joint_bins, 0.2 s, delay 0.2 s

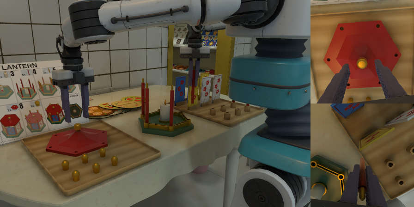R joints 92 42 -100 100 -90 82 -76, 464 -192 157, -1 -1 -100, -71 -71 1, 13. L joints 78 45 -88 66 84 -81 22, 561 353 102, 0 0 -100, 0 -100 0, 56. Torso joints 393. Base. Camera -203 745 391, 67 -69 -28, -71 -70 1

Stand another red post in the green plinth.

127 96 128 93 132 128 125 0 128 128 128 128 128 128 128 111 128 128 128 128
